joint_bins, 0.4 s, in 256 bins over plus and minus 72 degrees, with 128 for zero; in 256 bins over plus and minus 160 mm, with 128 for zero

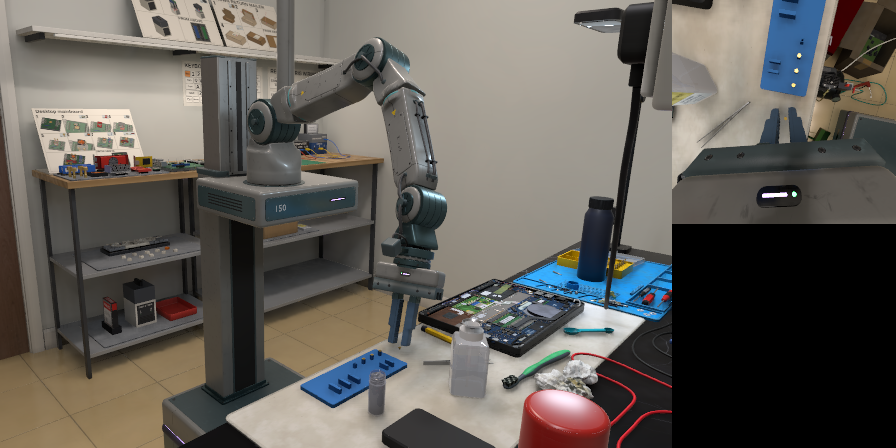R joints -2 66 -23 81 8 26 -119, 660 -201 28, 11 -32 -94, -96 -27 -2, 12. Torso joints 562. Base. Camera 1150 -848 409, -69 69 -23, 70 71 2

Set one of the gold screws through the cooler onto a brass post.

128 129 128 129 128 127 128 28 128 128 128 128
